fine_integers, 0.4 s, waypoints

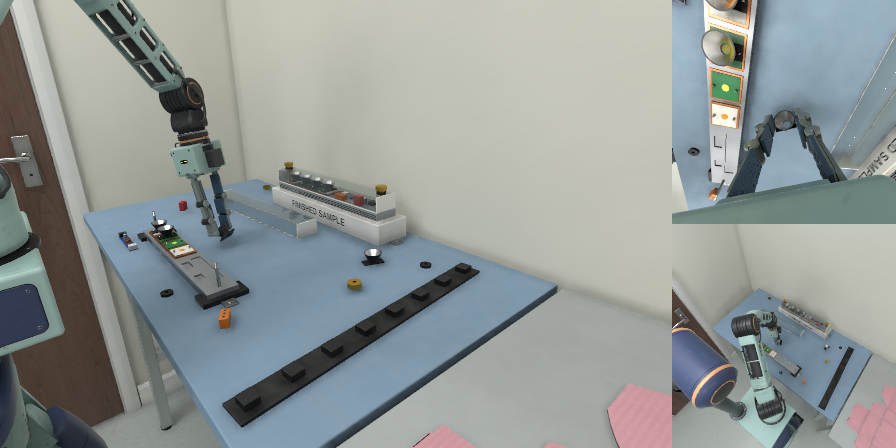R 432 268 51, 7 -14 -99, 88 48 0, 34. Base. Camera 97 -579 355, 59 73 -34, 77 -64 -4
43213,26751,5138,15369,25817,-1198,3391,0,0,0

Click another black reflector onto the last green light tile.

43651,26111,4992,16805,28271,1463,2380,-2,2,0
